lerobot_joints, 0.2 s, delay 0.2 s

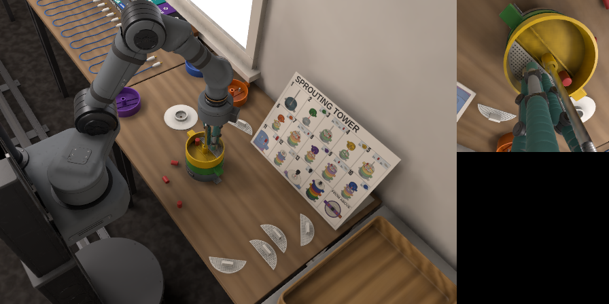R joints -43 67 24 117 -12 47 53, 469 -22 106, -1 0 -100, -100 -2 1, 14. Torso joints 712. Base. Camera -21 -618 1092, 41 44 -80, 79 -61 8
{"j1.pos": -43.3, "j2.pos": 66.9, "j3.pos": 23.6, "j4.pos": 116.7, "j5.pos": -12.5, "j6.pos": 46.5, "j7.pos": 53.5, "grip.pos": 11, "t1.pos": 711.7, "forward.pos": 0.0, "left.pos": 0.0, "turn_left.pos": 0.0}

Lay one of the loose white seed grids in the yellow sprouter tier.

{"j1.pos": -47.2, "j2.pos": 71.4, "j3.pos": 26.0, "j4.pos": 114.8, "j5.pos": -12.3, "j6.pos": 45.6, "j7.pos": 53.3, "grip.pos": 7, "t1.pos": 712.8, "forward.pos": 0.0, "left.pos": 0.0, "turn_left.pos": 0.0}
